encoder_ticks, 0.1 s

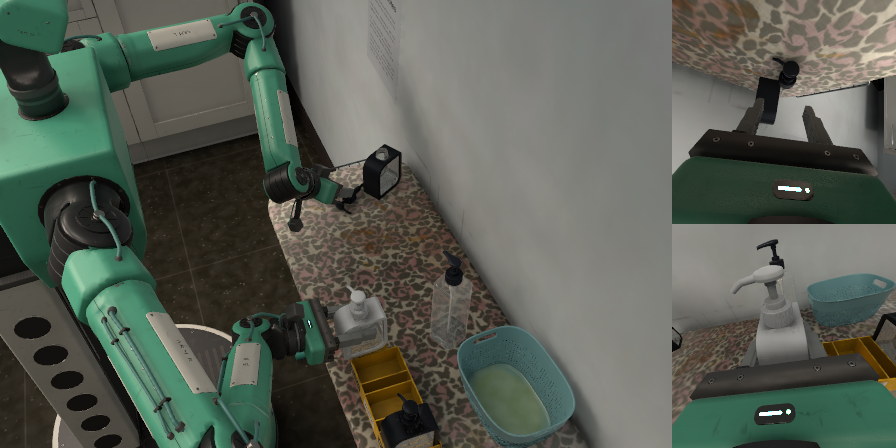R joints 63 75 -118 136 -46 -75 -62, 471 -335 866, 98 -3 -17, -4 -100 -1, 50. L joints 85 13 -118 108 -140 101 137, 563 77 816, 64 41 -65, -54 84 0, 58. Torso joints 597. Base. Camera 235 -1018 1882, 19 67 -72, 94 -34 -6
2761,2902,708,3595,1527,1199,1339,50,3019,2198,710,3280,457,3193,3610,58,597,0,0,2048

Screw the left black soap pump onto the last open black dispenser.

2761,2902,708,3595,1527,1199,1339,40,3020,2198,710,3280,458,3192,3610,58,597,0,0,2048
